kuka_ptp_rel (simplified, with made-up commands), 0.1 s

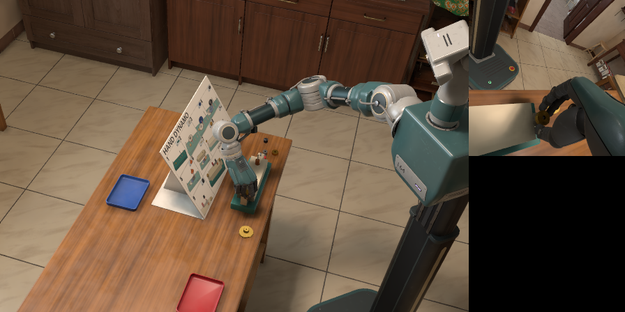R joints 13 60 -23 82 97 -87 -104, 392 -358 90, 0 -1 -100, -25 97 -1, 20, tips 15 29 125, 24 64 126, 6 63 126, -10 40 66, -21 39 59. Torso joints 804. Base. Camera 983 747 1481, -31 -64 -70, -92 39 6

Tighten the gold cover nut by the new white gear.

PTP_REL {A1 -6.07, A2 1.92, A3 3.80, A4 3.18, A5 1.56, A6 7.87, A7 7.86}
GRIP(4.5)
SET_thumb({thumb_x 0.4, thumb_y 5.1, thumb_z -1.7})
SET_index({index_x 0.2, index_y 0.8, index_z -1.2})
SET_middle({middle_x 0.0, middle_y 0.7, middle_z -1.3})
SET_ring({ring_x 0.0, ring_y 0.0, ring_z -2.1})
